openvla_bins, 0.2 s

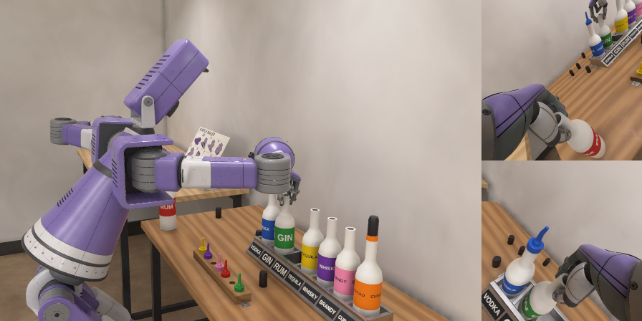R 157 140 1541, -2 98 22, 75 -13 64, 19, tips 14 27 124, 23 62 126, 5 62 126, -10 43 55. L -311 68 1851, -1 98 22, -98 3 -19, 20, tips 15 -28 124, 24 -63 125, 6 -63 125, -10 -40 59. Base. Camera 703, 2 -98 -22

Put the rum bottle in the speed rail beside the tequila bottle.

128 128 128 128 128 128 12 128 128 128 128 128 128 128 128 128 128 128 128 128 128 128 128 128 128 14 129 128 128 127 129 128 128 128 128 128 127 127 128 128 128
